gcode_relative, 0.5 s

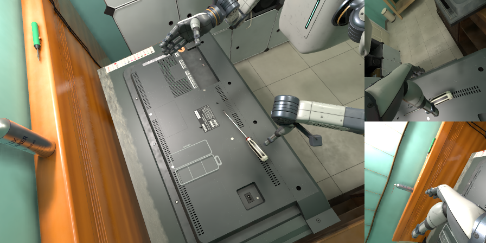R 514 -18 421, 62 78 12, 78 -58 -25, 96, tips 15 -12 123, 21 106 124, 4 106 125, -13 107 122, -28 104 102. L 315 299 183, 31 7 -95, 92 22 32, 96, tips 15 12 123, 21 -106 124, 4 -106 125, -13 -107 122, -28 -104 102. Camera 620 459 917, -3 -43 -90, -92 37 -15

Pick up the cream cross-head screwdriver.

T2 G91 G1 X27.5 Y-15.6 Z0.5 A3.1 B-0.2 C-2.2 S96.0
